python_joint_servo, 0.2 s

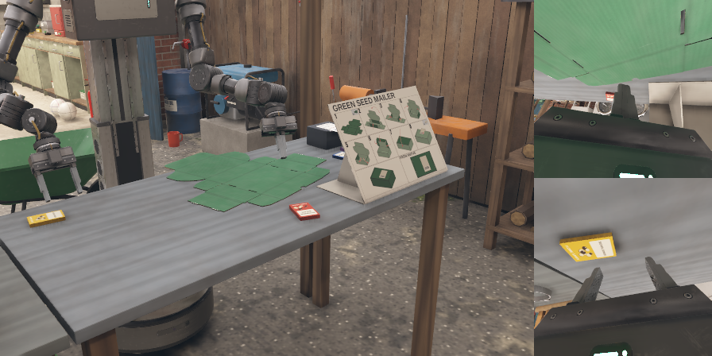R joints 8 33 -15 90 -39 -47 55, 532 -365 66, 52 6 -85, -10 99 1, 75. L joints 24 -7 27 71 -19 -62 -27, 655 278 87, 56 -19 -81, 33 94 0, 0. Torso joints 928. Base. Camera 1937 -593 574, -79 50 -34, 54 84 -2
right.servo_j([0.134, 0.579, -0.253, 1.567, -0.683, -0.816, 0.969])
right.gripper.move(0.075)
left.servo_j([0.413, -0.121, 0.480, 1.244, -0.336, -1.091, -0.476])
left.gripper.move(0.000)
torso.move(0.928)
base.move(0.000, 0.000, 0.000)

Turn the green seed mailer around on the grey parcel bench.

right.servo_j([0.153, 0.535, -0.325, 1.605, -0.702, -0.805, 0.899])
right.gripper.move(0.035)
left.servo_j([0.412, -0.122, 0.479, 1.245, -0.336, -1.091, -0.476])
left.gripper.move(0.001)
